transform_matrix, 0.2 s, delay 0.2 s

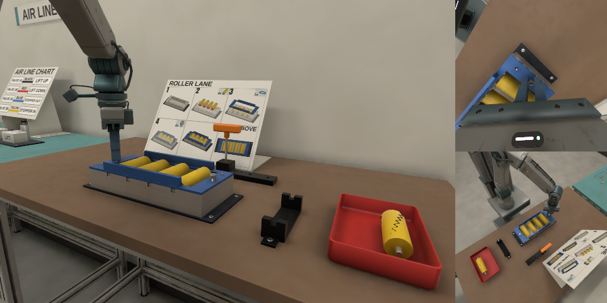R 475 151 70, 0 1 -100, 71 70 0, 12. Base. Camera -3 -352 239, 90 38 -24, 39 -92 2
matrix: -0.700 0.714 -0.002 0.475 0.714 0.700 0.005 0.151 0.005 0.002 -1.000 0.070; gripper: 0.012
base: 0.000 0.000 0.000

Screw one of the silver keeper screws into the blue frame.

matrix: 0.245 0.969 -0.005 0.475 0.969 -0.245 0.002 0.150 0.001 -0.005 -1.000 0.071; gripper: 0.000
